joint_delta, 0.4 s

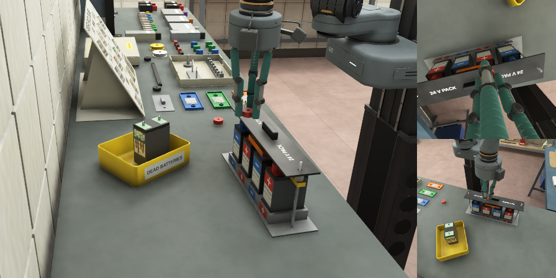R joints -21 -20 30 96 -18 65 -10, 494 304 179, -1 -1 -100, 55 -84 0, 25. Torso joints 852. Camera 779 1178 561, -20 -87 -45, -98 21 4

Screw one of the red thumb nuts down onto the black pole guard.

R408505569345469601551494
